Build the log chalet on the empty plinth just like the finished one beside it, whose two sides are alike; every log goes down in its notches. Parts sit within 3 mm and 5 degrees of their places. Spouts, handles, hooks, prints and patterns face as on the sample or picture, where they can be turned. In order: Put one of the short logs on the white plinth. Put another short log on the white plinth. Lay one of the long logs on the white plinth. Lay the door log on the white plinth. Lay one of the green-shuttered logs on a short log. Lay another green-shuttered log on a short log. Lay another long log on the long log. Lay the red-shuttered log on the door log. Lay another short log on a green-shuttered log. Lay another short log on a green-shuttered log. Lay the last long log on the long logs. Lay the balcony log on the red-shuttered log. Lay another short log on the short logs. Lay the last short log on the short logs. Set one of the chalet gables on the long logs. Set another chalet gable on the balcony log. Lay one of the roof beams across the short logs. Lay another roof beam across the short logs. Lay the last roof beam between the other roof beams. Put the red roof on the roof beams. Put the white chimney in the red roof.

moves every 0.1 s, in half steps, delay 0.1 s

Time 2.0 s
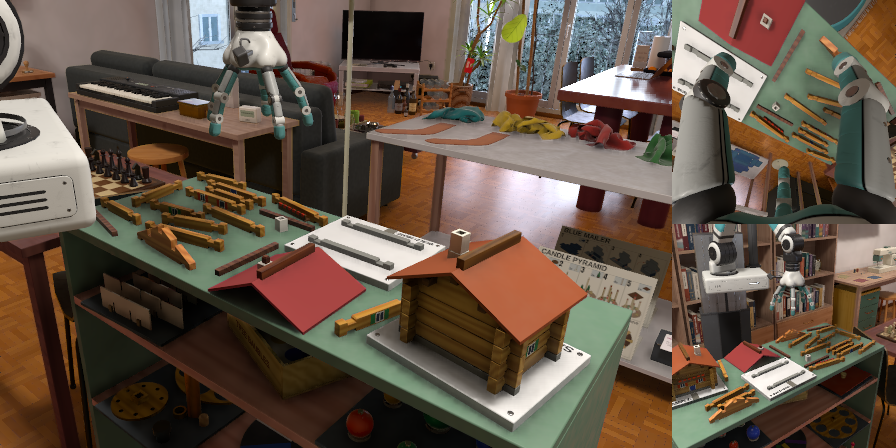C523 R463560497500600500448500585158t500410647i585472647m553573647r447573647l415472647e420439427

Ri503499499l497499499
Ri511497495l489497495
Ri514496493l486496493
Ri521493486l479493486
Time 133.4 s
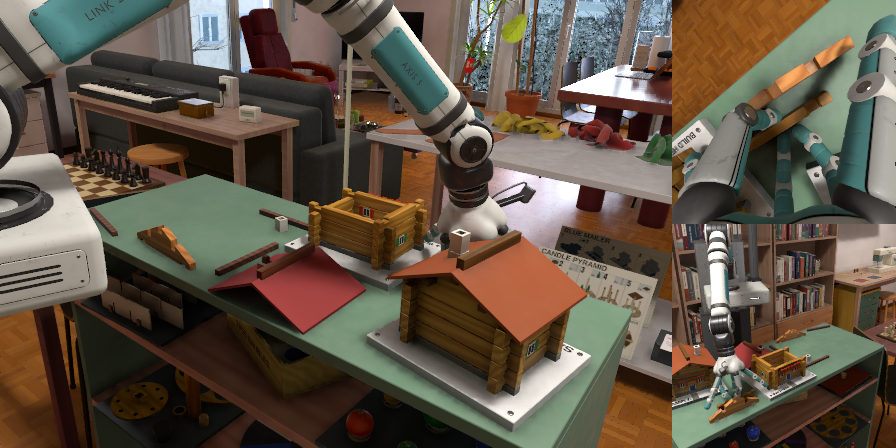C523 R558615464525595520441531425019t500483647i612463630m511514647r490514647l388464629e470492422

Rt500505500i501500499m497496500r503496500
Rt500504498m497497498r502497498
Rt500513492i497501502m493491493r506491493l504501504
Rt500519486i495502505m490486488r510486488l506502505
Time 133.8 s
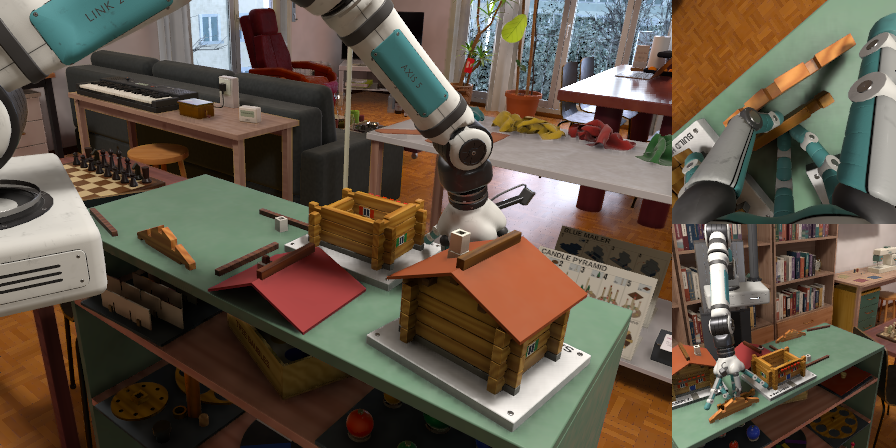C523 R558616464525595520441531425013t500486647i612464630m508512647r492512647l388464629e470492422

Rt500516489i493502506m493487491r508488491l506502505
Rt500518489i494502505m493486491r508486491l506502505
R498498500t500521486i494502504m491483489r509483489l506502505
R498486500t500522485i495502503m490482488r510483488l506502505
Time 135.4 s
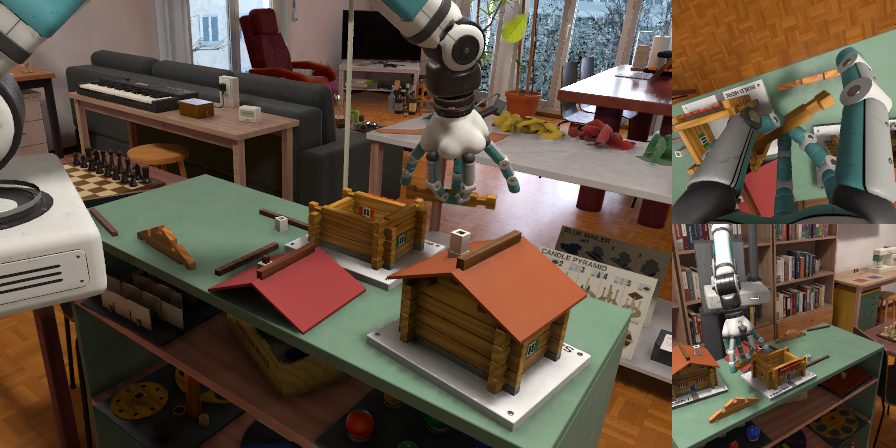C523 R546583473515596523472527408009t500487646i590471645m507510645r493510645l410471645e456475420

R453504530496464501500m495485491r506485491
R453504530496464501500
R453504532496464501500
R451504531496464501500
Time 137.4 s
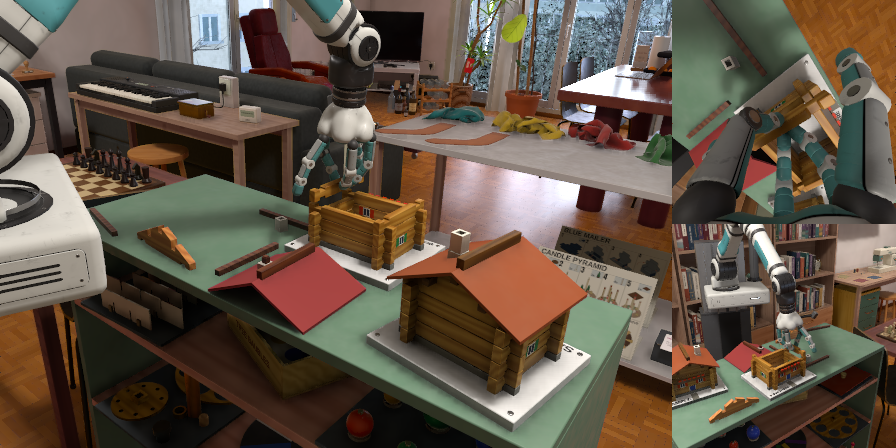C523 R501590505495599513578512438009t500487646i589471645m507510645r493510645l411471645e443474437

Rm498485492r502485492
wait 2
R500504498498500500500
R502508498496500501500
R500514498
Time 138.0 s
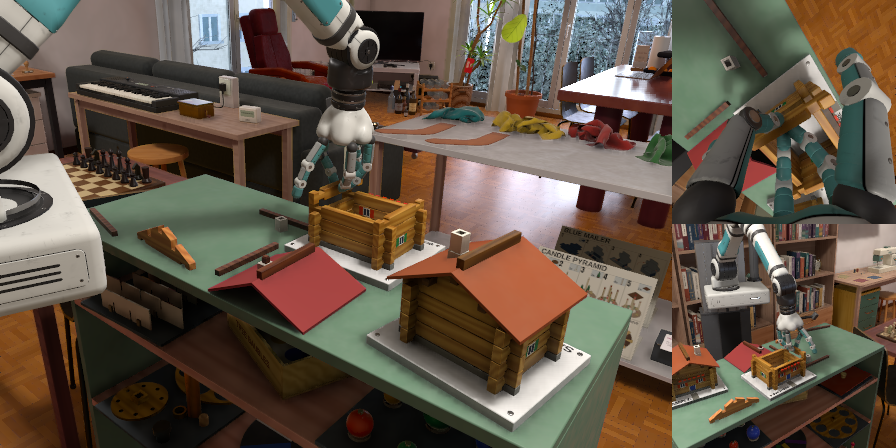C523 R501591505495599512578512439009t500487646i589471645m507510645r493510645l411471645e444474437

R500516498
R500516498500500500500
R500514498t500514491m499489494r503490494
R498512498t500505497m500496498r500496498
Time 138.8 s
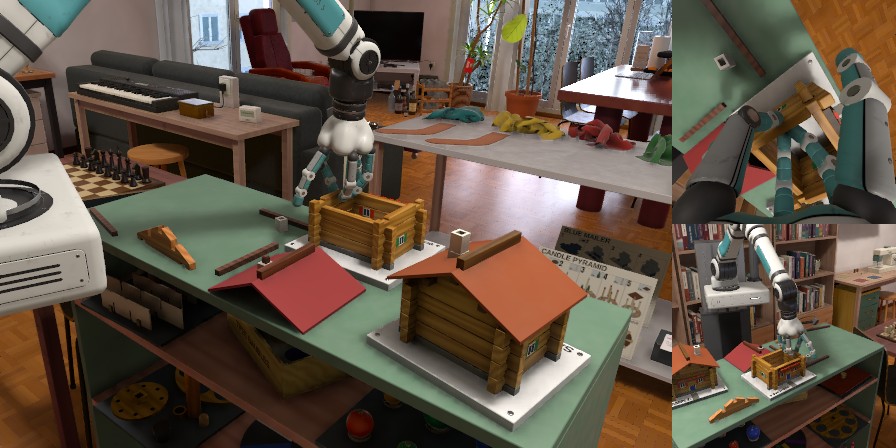C523 R501596505494599511578511439013t500484646i589471645m507511646r492511646l411471645e445477439

Rt500498500m502502500r498502500
Rt500494499i508498496m505506500r495506500l492497496
Rt500493500i513496492l487496492
Rt500496500i518494488m504504501r497505501l485495491
R500498498i513496491m502502501l487496491
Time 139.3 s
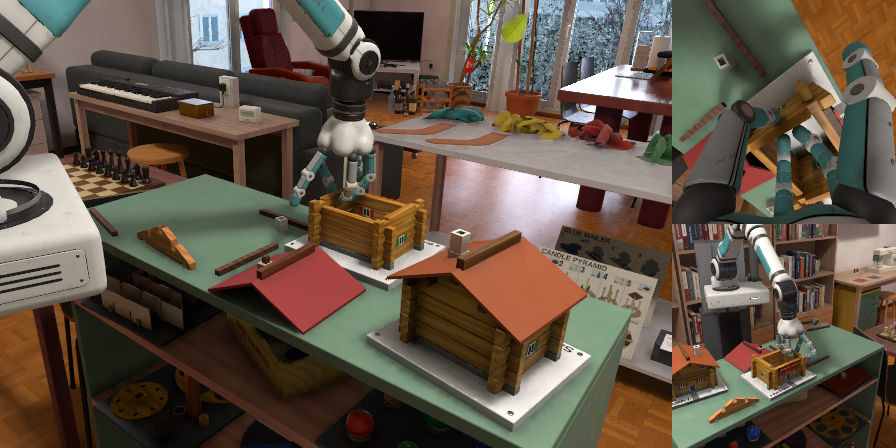C523 R501596505494599511578511439027t500478646i600467639m512517646r488517646l400467639e445477439

R500486498i510497492l489496491
R503470496500498500500i508498494m499500500r500499500l492497493
R521458486500490500500t500501500i505498496m499499500
R544456474498482498500t500505498i501500500m497496498r503496498l499500500
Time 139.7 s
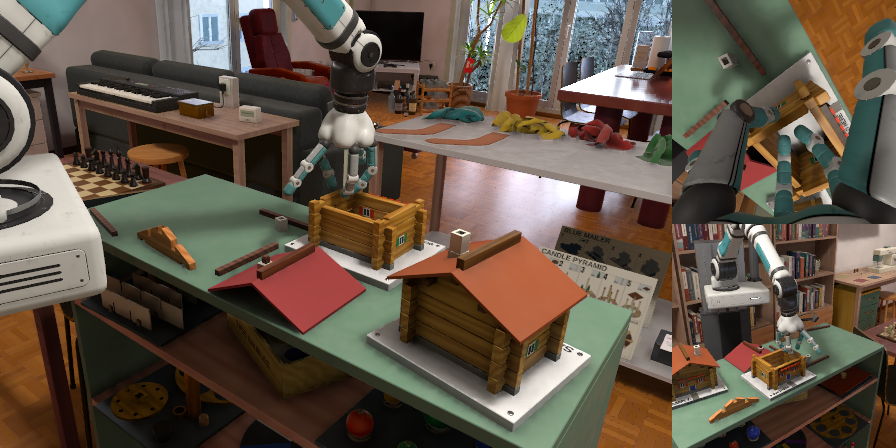C523 R502591505494599510579511440027t500478646i611464631m512517646r487517646l389464631e445475438

R557472468498472498500t500499500i501500499m501500500r500501500l499500499
R560490467498466500500t500503499i499500500m498497499r502497499l501500500
R560500467498464500500t500498501i501499499m501501501r499501501l498500498
R559502469498462498500t500501500m499499500r500499500l498499498
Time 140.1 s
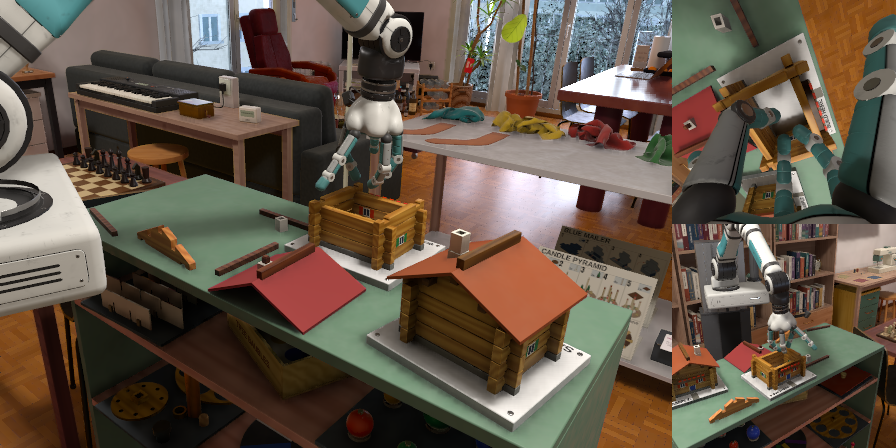C523 R514586499493599508590510458023t500480645i611464630m511515646r489516646l390464632e449477436

R557502468499462496500t500505498i496501504m497496498r503496498l499500499
R558504466499464496500t500500501i500501500m501502501r499501501l496499496
R560504467498464498500i501500499m501502501
R560502467498462498500l496499496
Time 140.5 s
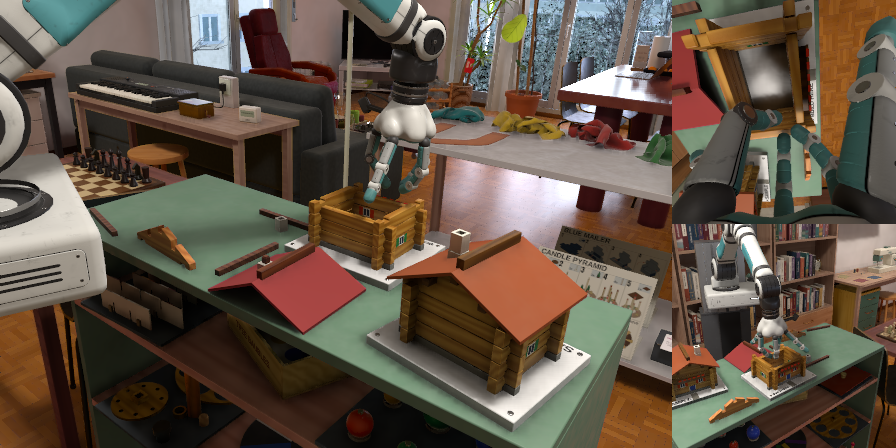C523 R527587492493600505599507485020t500482645i610464632m510514645r489514645l391465633e455482435

R560504467499462496500l498499498
R558504466499464496500i503499497l498499498
R558502466499464496500
R557502468499462496500l496499496
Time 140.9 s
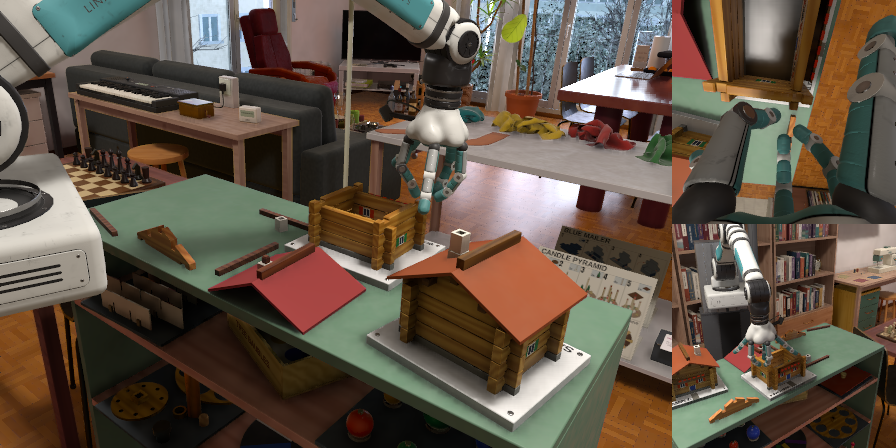C523 R540587485494600502599505513024t500480647i611464631m512516646r488516647l391465633e462488433

R560504467499462496500
R560504467501464496500
R560504467501464496500l498499498
R557506468501464496500
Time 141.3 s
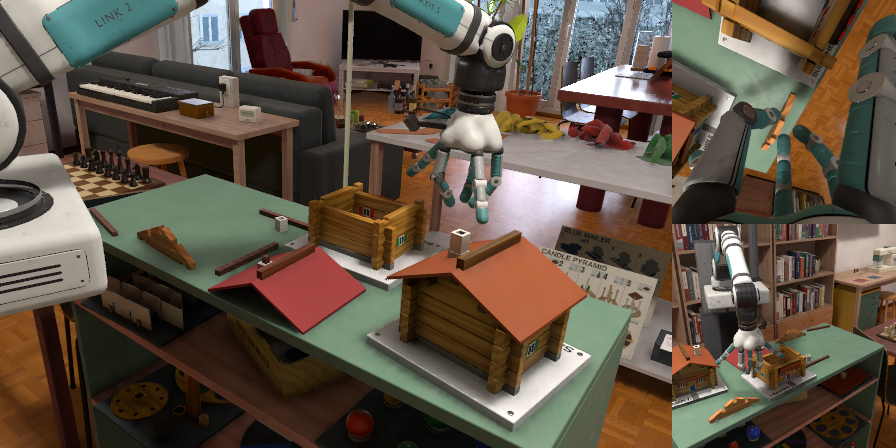C523 R553588478497600500591503541024t500480647i612464630m512516646r488516647l390465632e468495432

R555514468500464498500
R553522470501462496500l496499496
R544532474501464496500
R532540482501468496500
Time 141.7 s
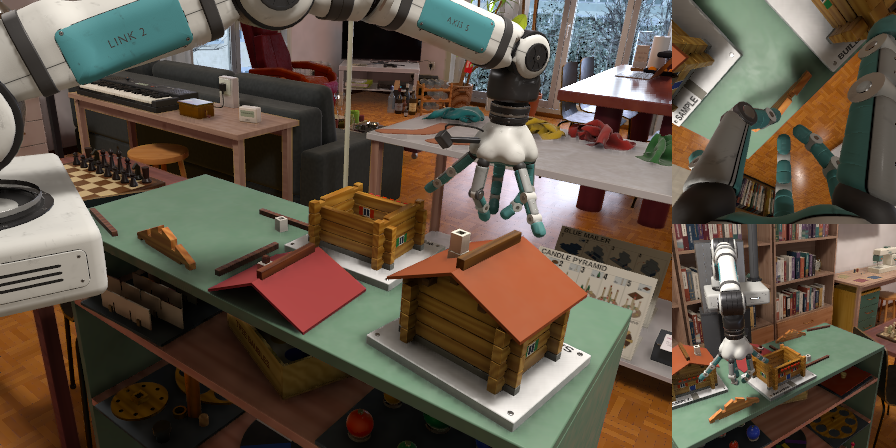C523 R565591472499600500576501565024t500480647i612464630m512516646r488516647l390464632e475506430

R521544488500476498500l497499497
R512542492500484498500
R503534496
R498524498
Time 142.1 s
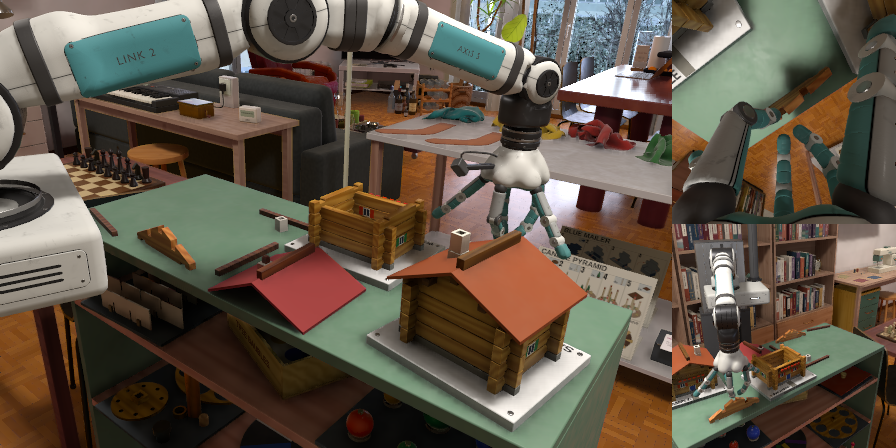C523 R570600470500600500565500576024t500480647i612464630m512516646r488516647l390464632e479515429

R498512498
hold
hold
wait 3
R496500499
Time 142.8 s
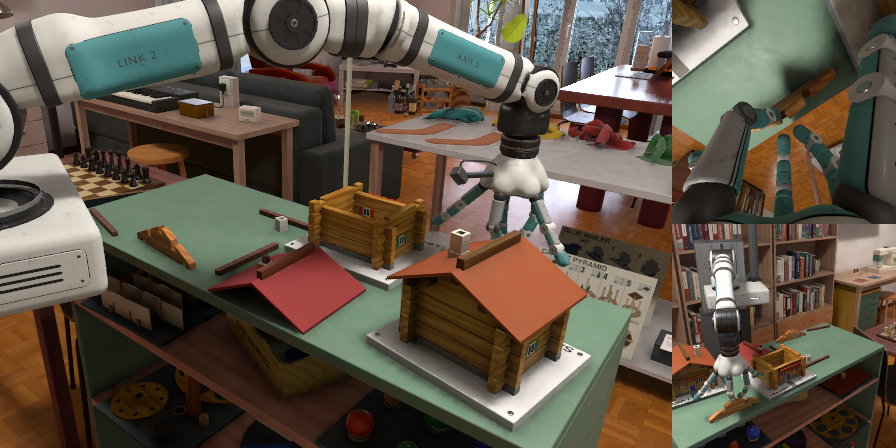C523 R570602469500600500565500576024t500480647i612464630m512516646r488516647l390464632e479516429

hold
hold
hold
R498512498
R498524498
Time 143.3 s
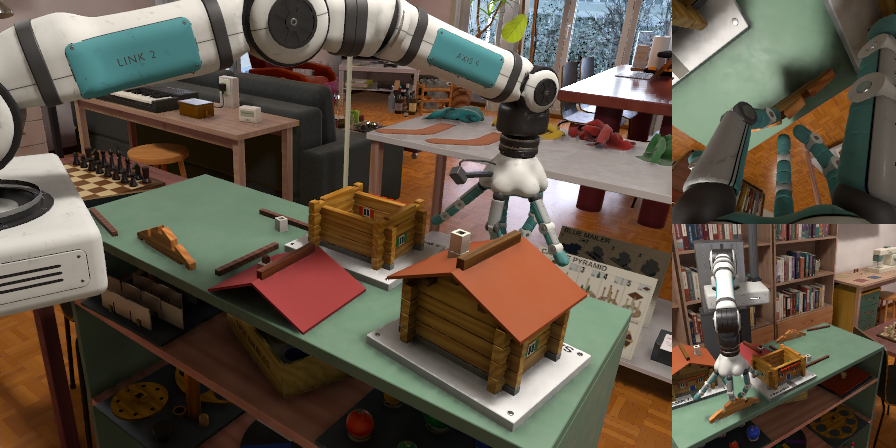C523 R570602470500600500565500576024t500480647i612464630m512516646r488516647l390464632e479516429

R498532500
R498532500
R498528498
R498520498t500502500i501500499m499499500r501499500
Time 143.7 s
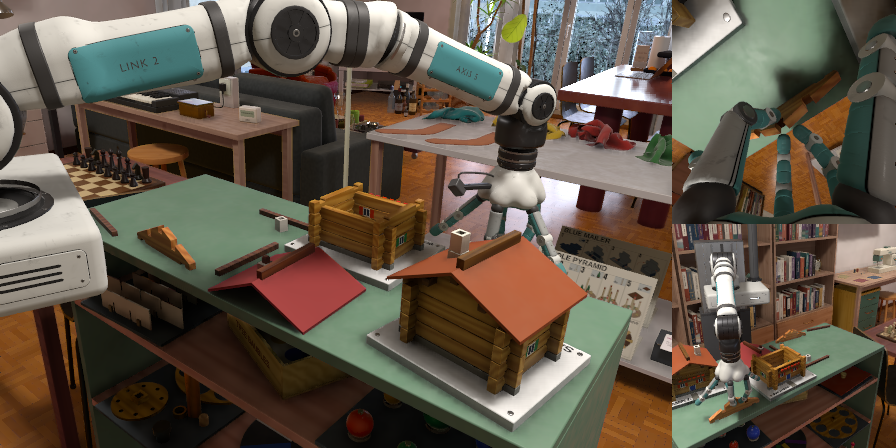C523 R570609470500600500565500576024t500480647i612464630m512516646r488516647l390464632e480520430

R498512498t500505500m497496500r503496500
R498506498t500505500
R498504498t500505500i502499498m497496500r503496500
Rt500504500m497496500r503496500
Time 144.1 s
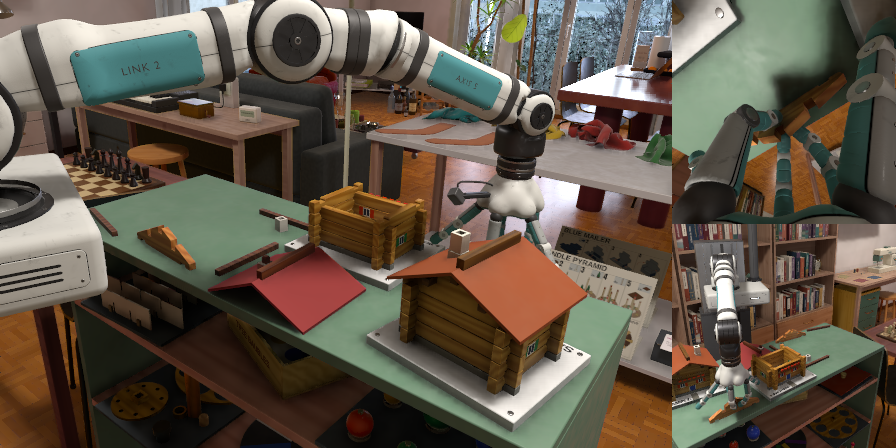C523 R570611470500600500565500576017t500484647i611464631m509513647r490513647l390464632e480521430

Rt500507496i501499499m497495497r504495497l498499498
Rt500515491i498501502m492489492r508489492l501500501
R498498498t500517488i494502505m492488490r509487490l504501504
R498484498t500515490i492503506m493489492r506489492l506502505
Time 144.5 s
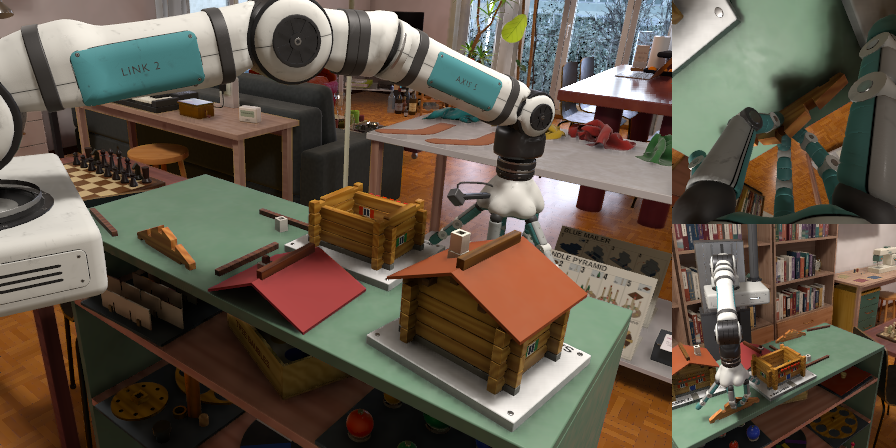C523 R570611470500600500565500576011t500487646i611464631m507511646r493511646l390464632e480521430

R496466497t500516490i493502505m493488492r506488492l507502505
R496438497t500518489i494502505m492487491r507487491l506502505
R496418499t500519488i494502504m492485491r508486491l506502504
R485404501i494502504m492485490r508485490l506502504
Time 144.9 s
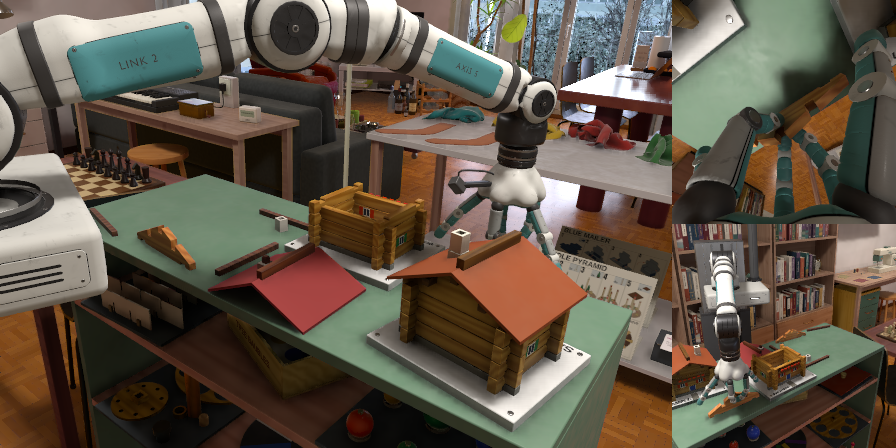C523 R569604470500600500565500576010t500487646i603467637m507511645r493511645l398467638e479516429

R469404504500498500500l504501502
R441422509i495502503r507486491l504501502
R414450514i494502503m493486491l504501502
R398474519500498502500t500518488l505502503
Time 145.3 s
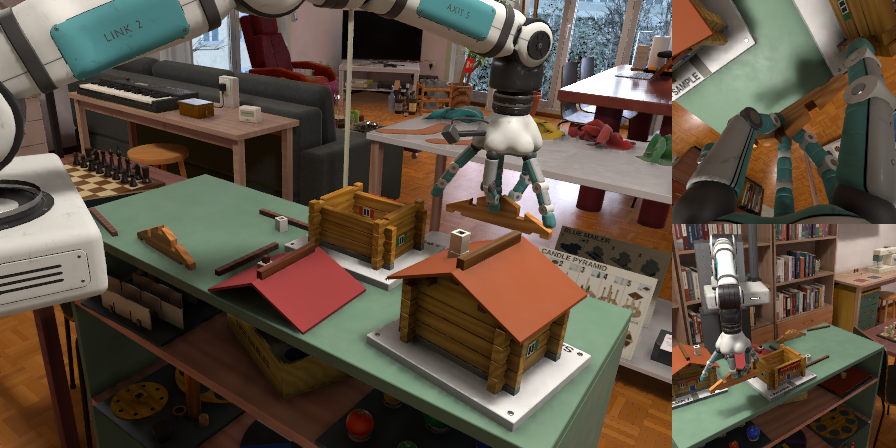C523 R560583472500600500564500576009t500487646i596469642m507511645r493511645l404469642e469494428

R394488522
R392496520500498500500t500518489i496501502m494486491r506486492l504501502
R392496520500498500500
R392494520500498502500
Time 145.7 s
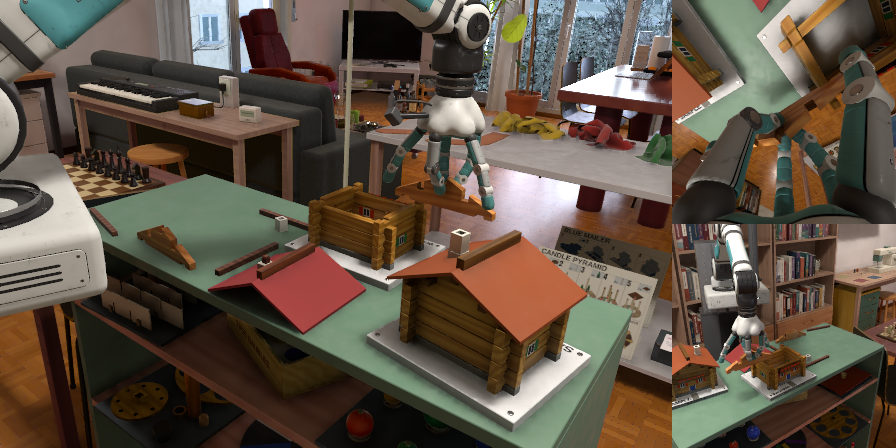C523 R540581476501600500563500577009t500487646i592470644m507511645r493511646l408470644e458481428

R394496520
R400500519500498502500t500517489m495487492r505487492l501501500
R409502517
R426510512t500516490r504488493
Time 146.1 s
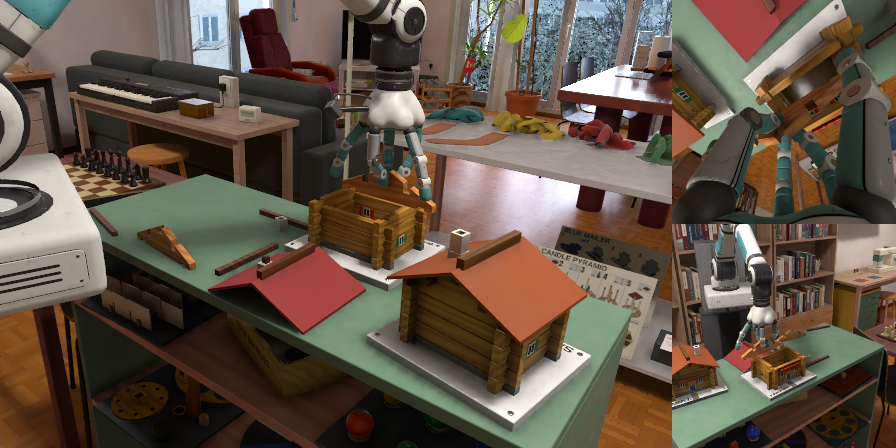C523 R518580481500600500562500578010t500487646i589471645m507510645r493510646l410470645e445470428

R448516506
R471520502500498502500
R485518501
Rm496487493
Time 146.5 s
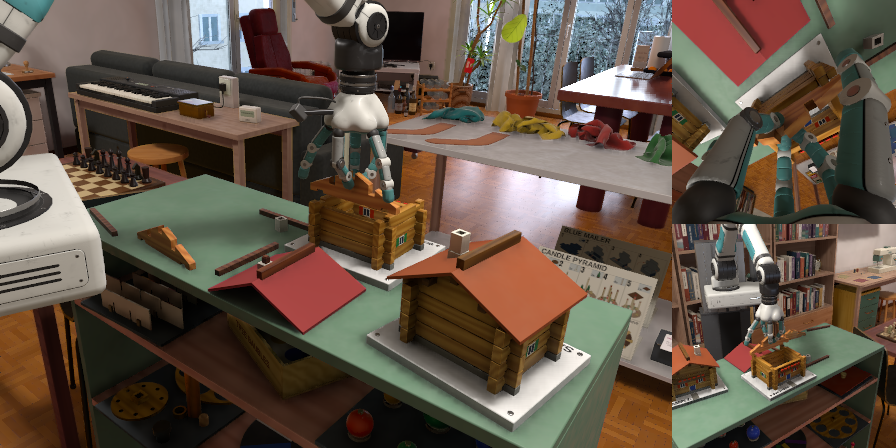C523 R506583484500600499562501579010t500487646i589471645m507510645r493510646l411471645e440467428

R498504498
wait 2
Rr503488493
hold
R501500496m497487493
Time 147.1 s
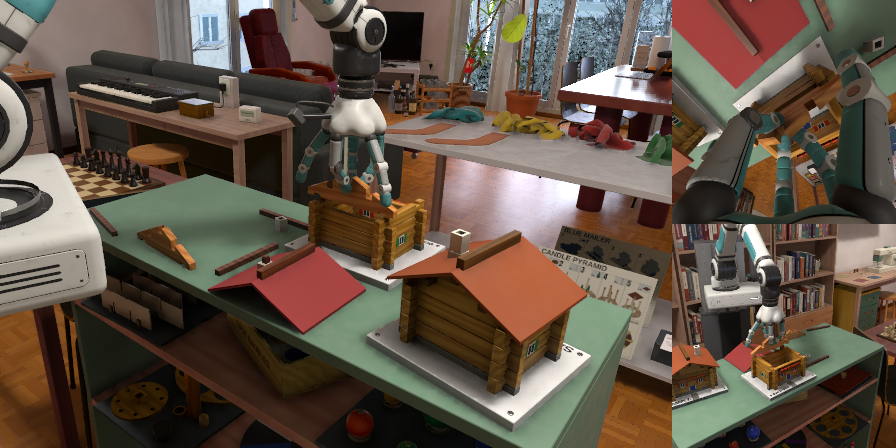C523 R505584484499600499562501579010t500487646i589471645m507510646r493510646l411471645e440467428

hold
hold
hold
R500506498
R500512498500500502500
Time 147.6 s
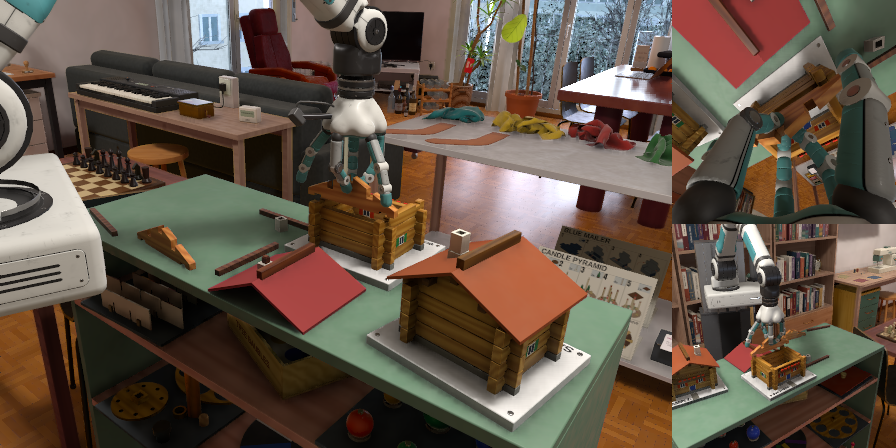C523 R505584484499600499562501579010t500487646i589471645m507510646r493510646l411471645e440467428

R500514498r502488494
R500512498
R498512498
R499514496t500512493m497491495r502491495
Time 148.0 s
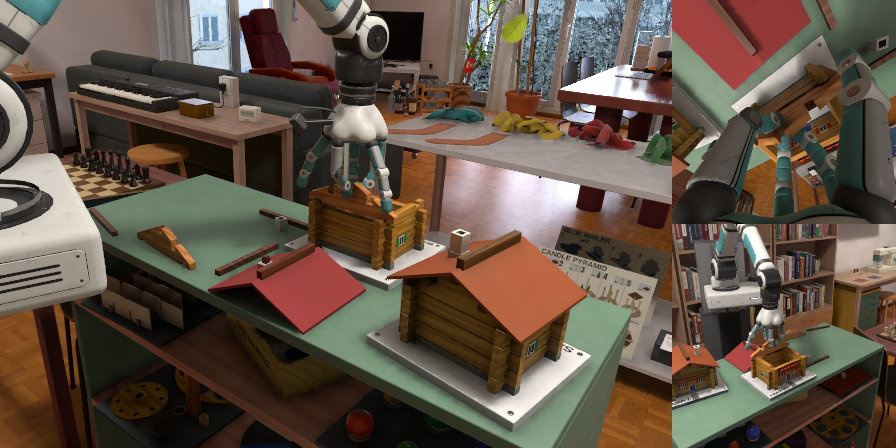C523 R505587484499600499562502579010t500487646i589471645m507510646r493510646l411471645e442469430

R499510496t500504498m499497499r501497499
R500506498t500499500m501500500r500501500
Rm501501500
Rr499501500
Rt500500499m501501500
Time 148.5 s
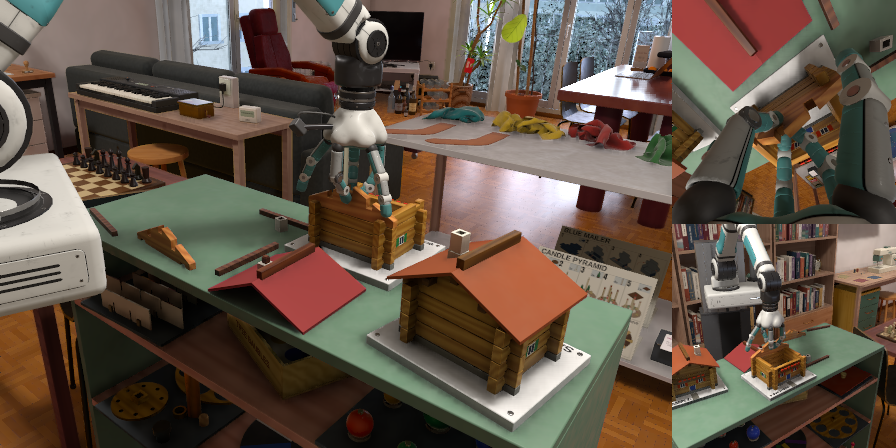C523 R505588484499600499562502579013t500485647i589471645m508511646r493512646l411471645e442469430

Rt500498500m502502500r498502500
Rt500493500i508497496m505506500r495506500l492497496
Rt500493500i513496492l487496492
Rt500495500i515495491l487496492
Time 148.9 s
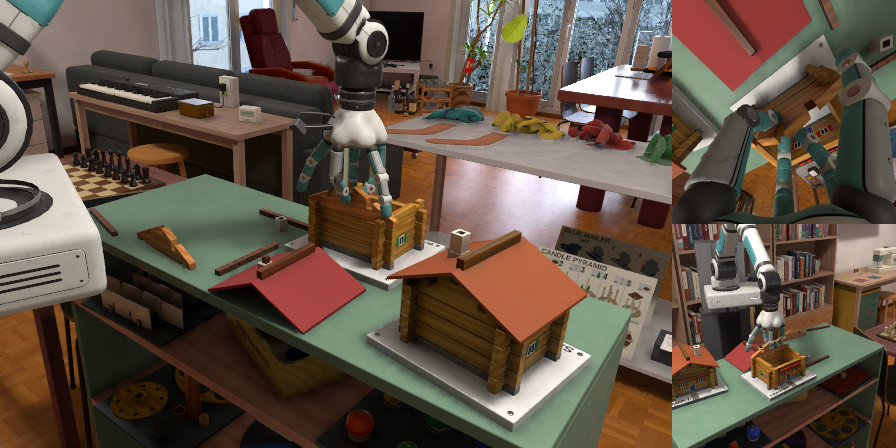C523 R505589484499600499562502579021t500481647i593470644m511515646r490515646l407470643e442469430

R499498496t500499500i513496491l487496491
R499486496i511496491
R498468498i508497493l493497494
R492444498i506498495l494498495
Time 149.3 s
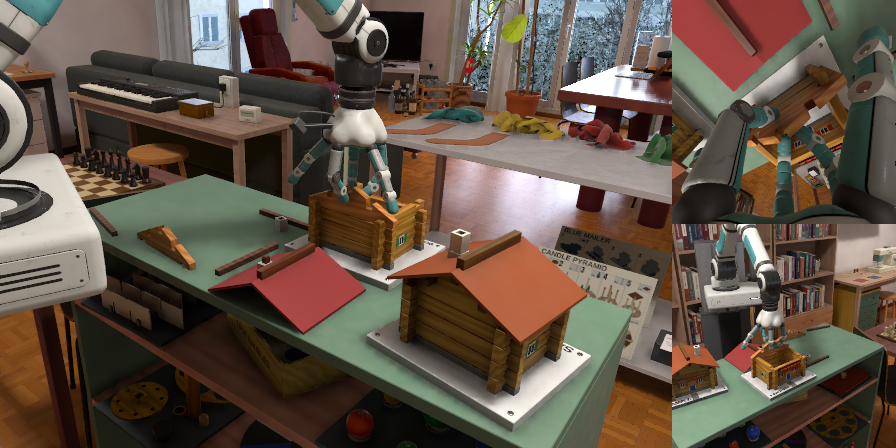C523 R505587484499600499562502579028t500478647i607465634m513518646r487518646l394466635e442469429

R478430498500502500500t500501500r500499500l495498496
R445452499t500502499
R412486501500504500500t500506497i498501501m497496498r503496498l502501502
R398514502500504500500t500501500i500501500m499499500r501499500l500500499
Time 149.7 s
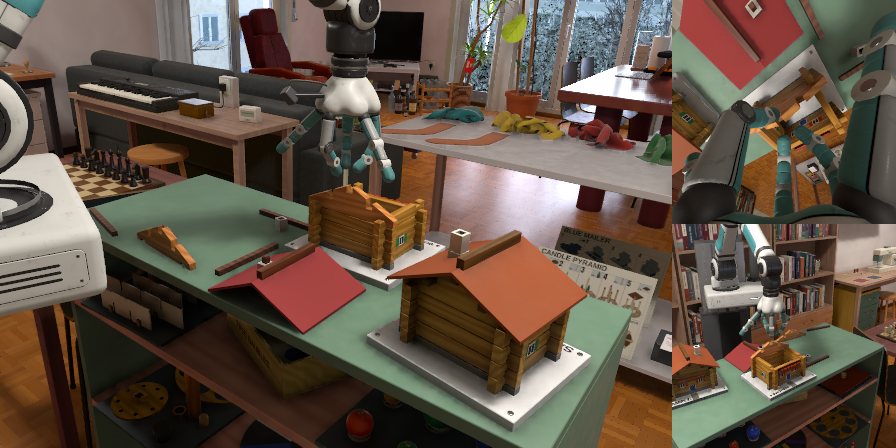C523 R500575484499600499562501578028t500479646i613463629m513518646r487518646l387463629e435463425

R398530500500504500500t500502499i500501500m499498499r502498499l501500501
R400538501500504500500t500505498i496501504m497496498r503496498l504501504
R400538501502504500500t500498501i501499499m501501501r499501501l499500499
R398538502502504500500t500499501i500499499m500501501r500500501
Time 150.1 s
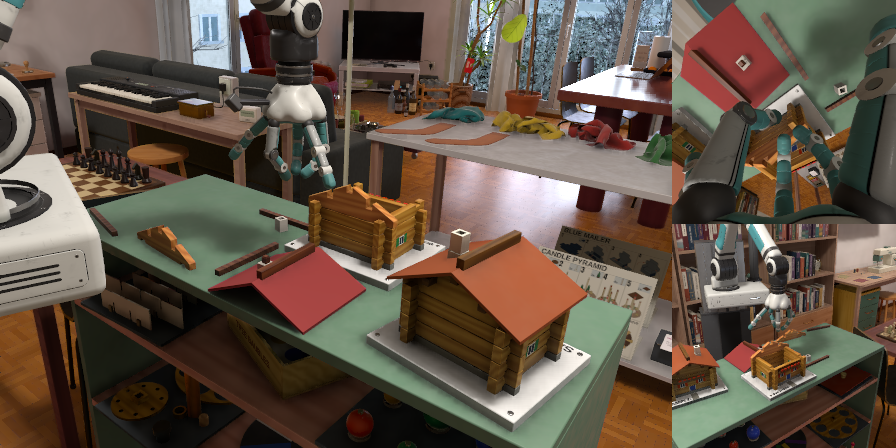C523 R475581486500600499565501576018t500484644i611464631m511514645r490514645l389464631e423458423

R398536502t500495502i502499498m502502502r498503502l497499497
R400536501500504500500t500498501i503499497
R400538501
R400538501502504500500
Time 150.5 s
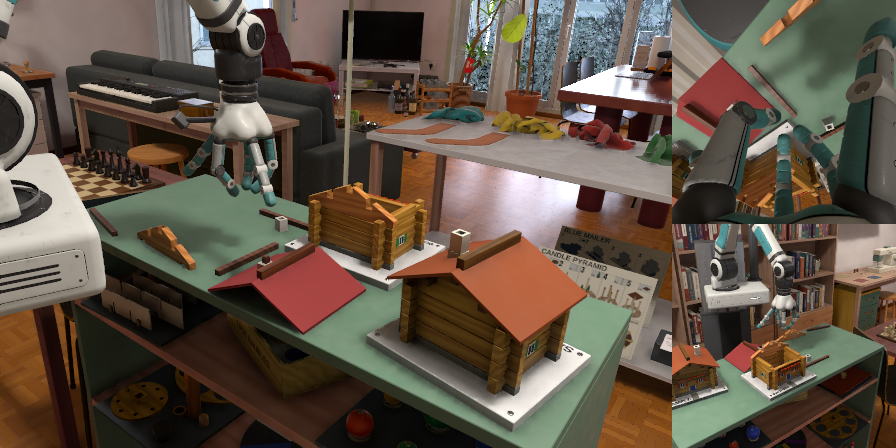C523 R453589487500600499567500574025t500480646i611464631m512516646r488516646l390464632e416457424

R400536501502504502500l497499497
R404534501502504502500
R414534501
R433530501502502500500
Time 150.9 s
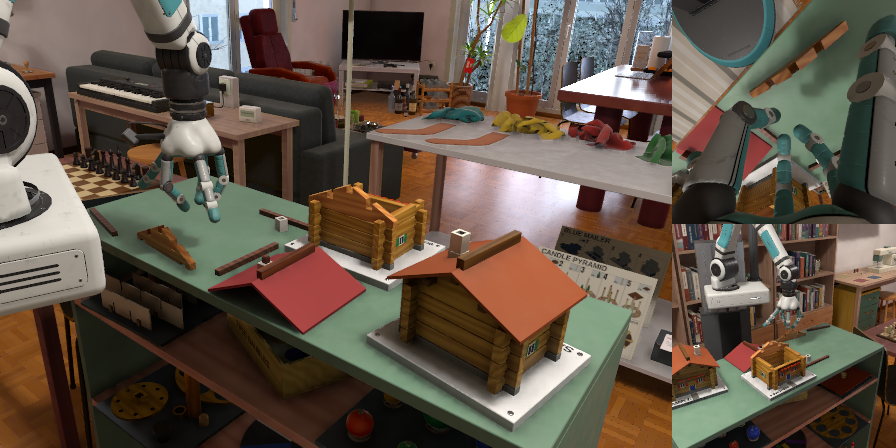C523 R434596488500600500569500572025t500480646i611464631m512516646r488517647l389464631e412457426

R449524500
R468518498
R482514498
R492508498
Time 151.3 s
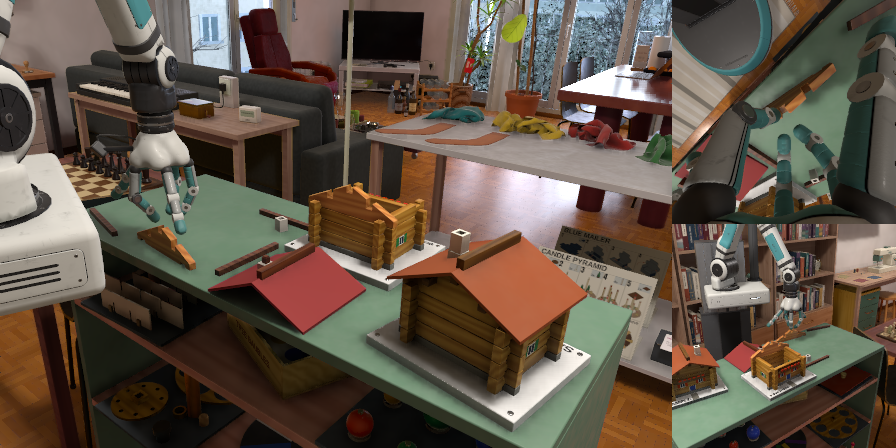C523 R422601488501600500570499572025t500480646i611464631m512516646r488517647l388464630e408458429

hold
hold
R500512498
R500524498500502500500
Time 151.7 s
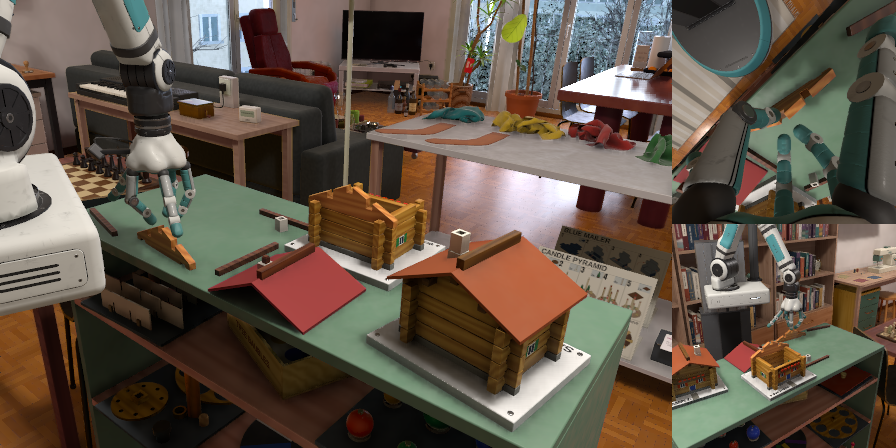C523 R421602488500600500570500572025t500480646i611464631m512516646r488517647l388464630e408458430

R500532498
R500534498
R500528498
R501520496t500501500i502500498m499499500r501499500l499500499
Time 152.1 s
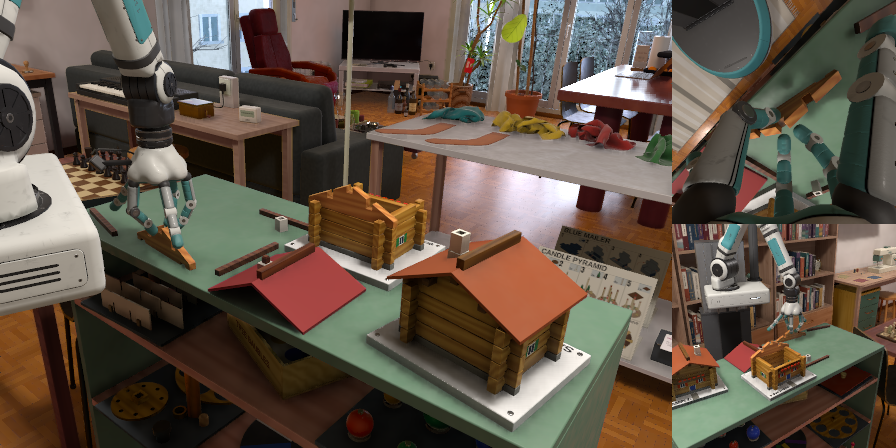C523 R421608488500600500571500571025t500480646i611464631m512516646r488517647l388464630e409461435

R500514498t500505500m497497500r503496500
R498508498m497496500
Rt500505500m497496500r503496500
Rt500505500m497496500r503495500
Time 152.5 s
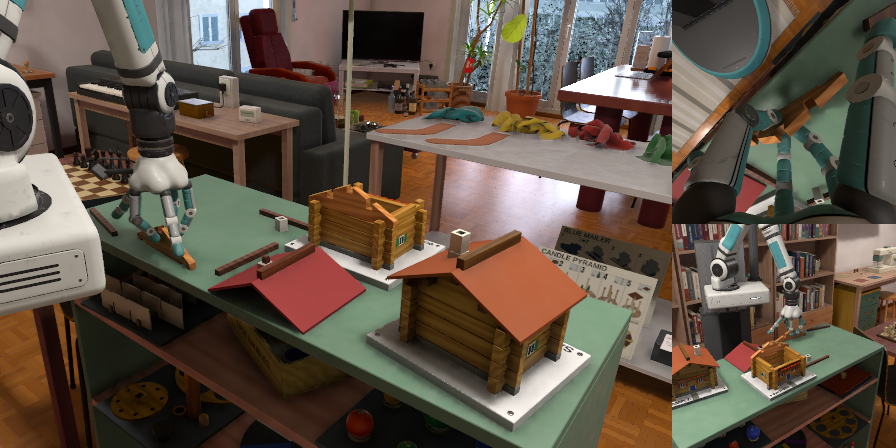C523 R421611488500600500571500571019t500483646i610464632m510514647r490514647l389464631e410462438

Rt500502499m499498499r501498499
Rt500510493i501499499m494492494r506492494l500500499
R500500498t500518488i497501502m490487490r510486489l503501502
R500486498i494502505m491488491l506502505
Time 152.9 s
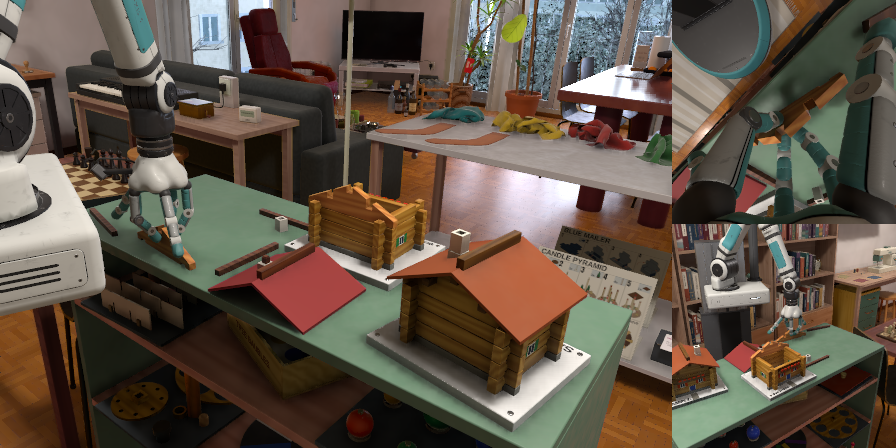C523 R421611488500600500570500571012t500486646i610464632m508511646r492511646l390464632e410462438

R500468498t500520487i493502505m491486489r509485489l505502504
R505442497t500520486i494502505m491485489r509484488l503501503
R515422499i494502504m491484489l502500501
R536416503500498500500t500521486i494502504
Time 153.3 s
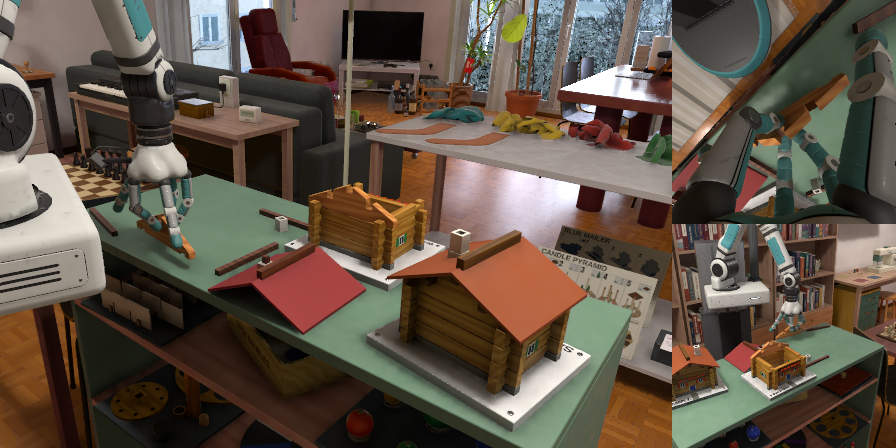C523 R421604488500600500570500571009t500487645i604466637m506511645r494511645l399467639e409459431

R562424508i494502504r509484488l502500501
R581442512498496500500t500521485i494502504m491484488r509483488l504502503
R595458515i494502503l505502503
R601468516500498500500i497501502
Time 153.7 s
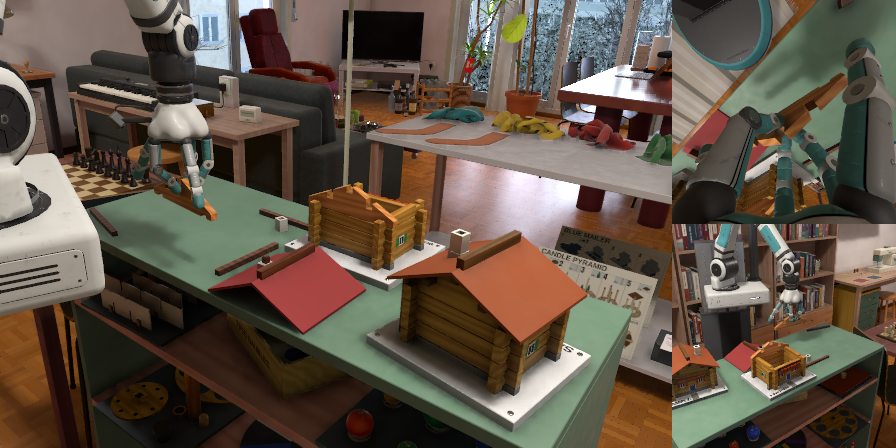C523 R433588490500600500569500572009t500488645i597469642m506511645r494511645l401468640e410455421

R601470516500496500500
R601472514i497501501m492483489l502501501
R601472514500498498500i499500500l503501501
R601470514500496498500
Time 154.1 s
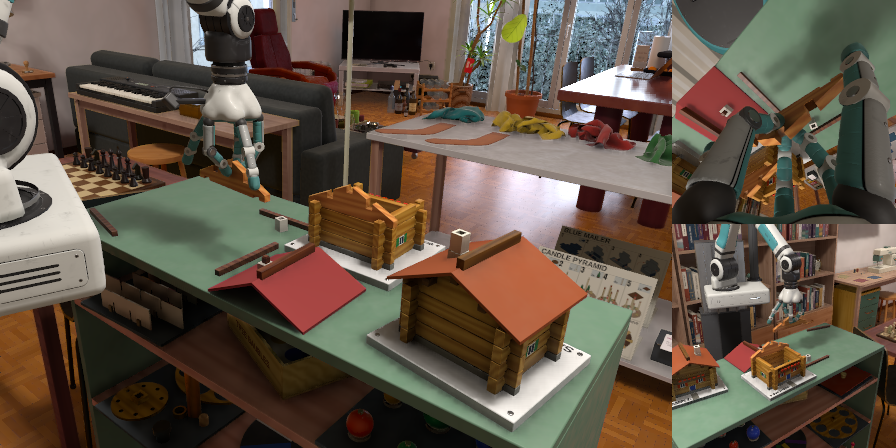C523 R455580494499600500567500574009t500488645i593470644m506511645r494511645l405469643e417457423

R601470514i498501501m492483488l503501501
R601470514500498500500r508483488l503501501
R601470514500496500500
R601470514
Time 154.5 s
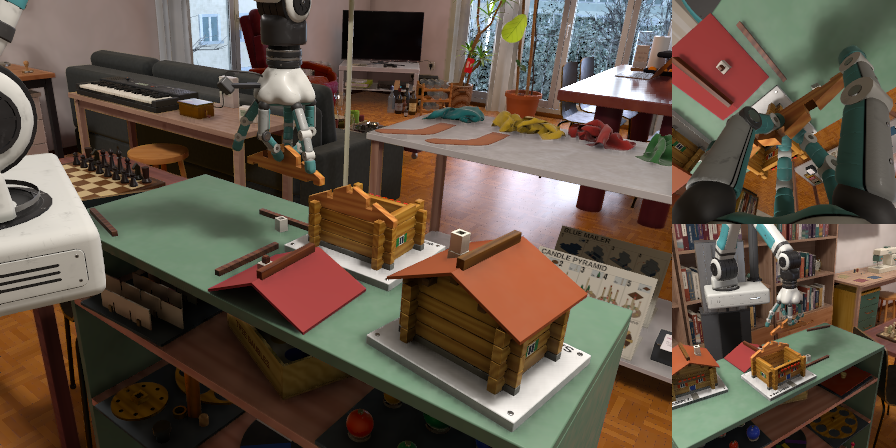C523 R481573497499600500565501576009t500487645i590471645m507510645r494510645l410471644e428462428

R599470513500498498500
R599470513500496498500
R599474515
R599492515500498498500
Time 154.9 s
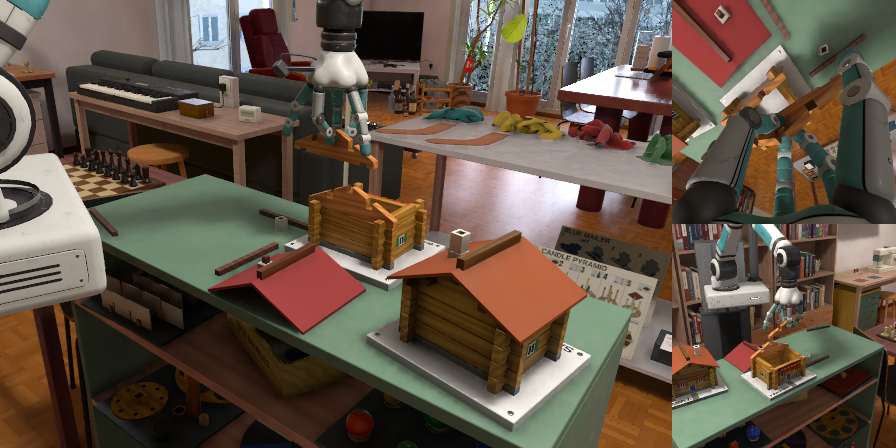C523 R500567500499600500564501577009t500487645i590471645m507510645r493510645l411471645e436467432

R593514512500496498500i499500500m493483488
R566548507
R534572505
R510570500
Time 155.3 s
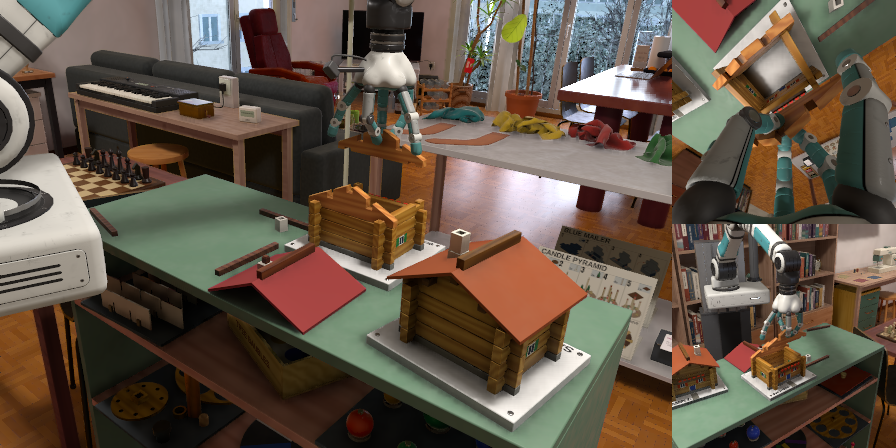C523 R520572504499600499562501579009t500487645i589471645m507510645r494510645l411471645e449480439

R500554498r507482488
R499538496
R498524498
R498512498500500500500m494482489
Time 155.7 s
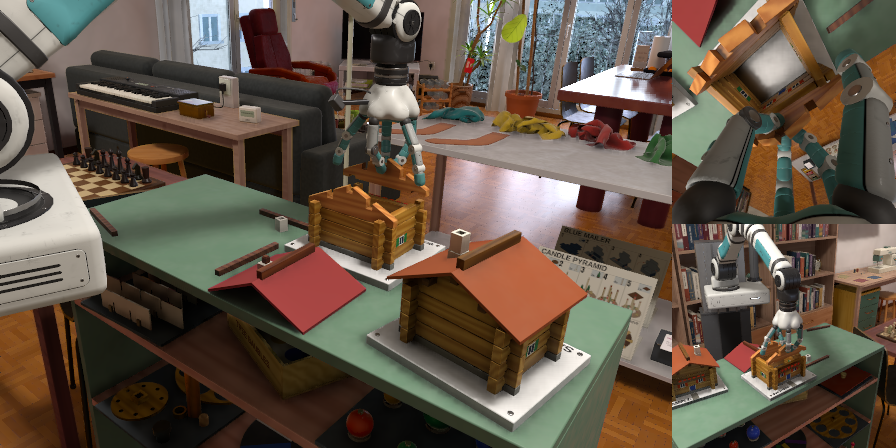C523 R521582504500600500562500579009t500487645i589471645m507510645r493510645l411471645e451482440

hold
hold
hold
R498506498
